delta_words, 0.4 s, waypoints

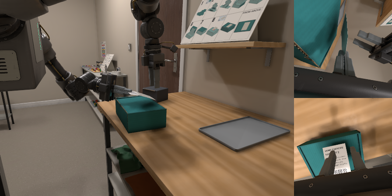R 31 129 706, 6 100 2, 35 0 -94, 36. L -76 163 708, 93 14 -33, 17 -98 6, 0. Base. Camera 297, 0 26 97, 100 0 0

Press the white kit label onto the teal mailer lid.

R left 22 down 55 away 23 tipaway 0 L left 6 down 35 near 2 tipaway 0 close 1 B500500500
